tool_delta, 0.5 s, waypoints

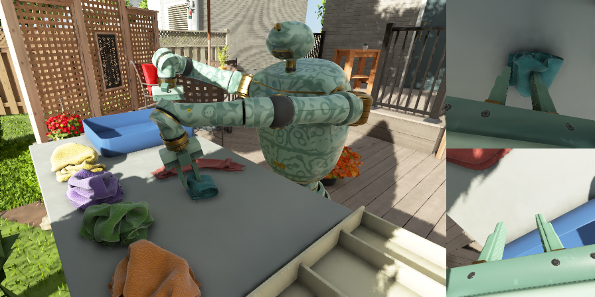R -203 283 963, 0 100 0, -95 0 -33, 46. L -91 386 665, 24 96 10, 90 -26 35, 30. Base. Camera 1232, 0 39 92, 100 -1 0

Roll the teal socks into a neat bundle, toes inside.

R500499499 L499532464520500504520 B500500500
